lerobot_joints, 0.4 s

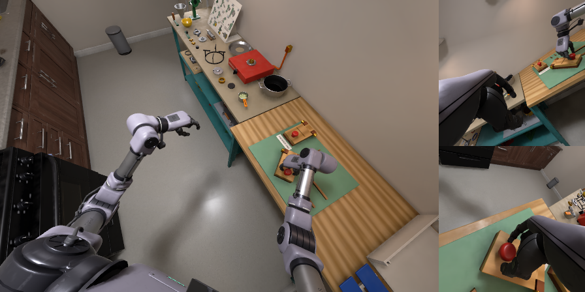R joints 31 1 67 21 -89 -75, 566 -238 946, -1 -27 -96, 26 93 -26, 27, tips 15 17 124, 23 75 126, 5 44 74, -11 40 66, -27 38 59. L joints 2 34 126 52 -65 -12, 499 275 1147, 28 -20 -94, -77 53 -34, 24, tips 15 -20 125, 23 -73 125, 5 -44 74, -11 -40 66, -27 -38 59. Torso joints 708. Base. Camera 217 23 1720, 40 17 -90, 38 -92 0
{"right_j1.pos": 30.9, "right_j2.pos": 0.6, "right_j3.pos": 67.0, "right_j4.pos": 20.8, "right_j5.pos": -89.0, "right_j6.pos": -75.0, "right_grip.pos": 28, "right_thumb_x.pos": 14.7, "right_thumb_y.pos": 17.3, "right_thumb_z.pos": 124.3, "right_index_x.pos": 23.0, "right_index_y.pos": 75.1, "right_index_z.pos": 125.5, "right_middle_x.pos": 5.0, "right_middle_y.pos": 43.8, "right_middle_z.pos": 74.0, "right_ring_x.pos": -11.3, "right_ring_y.pos": 39.9, "right_ring_z.pos": 65.7, "right_little_x.pos": -27.1, "right_little_y.pos": 37.9, "right_little_z.pos": 59.2, "left_j1.pos": 1.9, "left_j2.pos": 33.9, "left_j3.pos": 125.9, "left_j4.pos": 52.0, "left_j5.pos": -64.8, "left_j6.pos": -11.6, "left_grip.pos": 25, "left_thumb_x.pos": 15.3, "left_thumb_y.pos": -19.7, "left_thumb_z.pos": 124.7, "left_index_x.pos": 22.8, "left_index_y.pos": -73.0, "left_index_z.pos": 125.5, "left_middle_x.pos": 5.0, "left_middle_y.pos": -43.5, "left_middle_z.pos": 74.1, "left_ring_x.pos": -11.3, "left_ring_y.pos": -39.7, "left_ring_z.pos": 65.6, "left_little_x.pos": -27.0, "left_little_y.pos": -37.5, "left_little_z.pos": 59.3, "t1.pos": 708.1, "forward.pos": 0.0, "left.pos": 0.0, "turn_left.pos": 0.0}

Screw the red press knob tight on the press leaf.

{"right_j1.pos": 41.6, "right_j2.pos": -1.1, "right_j3.pos": 48.2, "right_j4.pos": 18.1, "right_j5.pos": -102.0, "right_j6.pos": -128.1, "right_grip.pos": 28, "right_thumb_x.pos": 14.3, "right_thumb_y.pos": 17.6, "right_thumb_z.pos": 124.3, "right_index_x.pos": 22.9, "right_index_y.pos": 75.4, "right_index_z.pos": 125.6, "right_middle_x.pos": 5.0, "right_middle_y.pos": 43.8, "right_middle_z.pos": 74.1, "right_ring_x.pos": -11.4, "right_ring_y.pos": 39.9, "right_ring_z.pos": 65.8, "right_little_x.pos": -27.3, "right_little_y.pos": 37.9, "right_little_z.pos": 58.6, "left_j1.pos": 1.9, "left_j2.pos": 33.9, "left_j3.pos": 125.9, "left_j4.pos": 52.1, "left_j5.pos": -64.9, "left_j6.pos": -11.5, "left_grip.pos": 25, "left_thumb_x.pos": 15.2, "left_thumb_y.pos": -19.7, "left_thumb_z.pos": 124.7, "left_index_x.pos": 22.6, "left_index_y.pos": -73.1, "left_index_z.pos": 125.4, "left_middle_x.pos": 5.0, "left_middle_y.pos": -43.5, "left_middle_z.pos": 74.3, "left_ring_x.pos": -11.4, "left_ring_y.pos": -39.8, "left_ring_z.pos": 65.5, "left_little_x.pos": -27.5, "left_little_y.pos": -38.2, "left_little_z.pos": 59.1, "t1.pos": 708.1, "forward.pos": 0.0, "left.pos": 0.0, "turn_left.pos": 0.0}
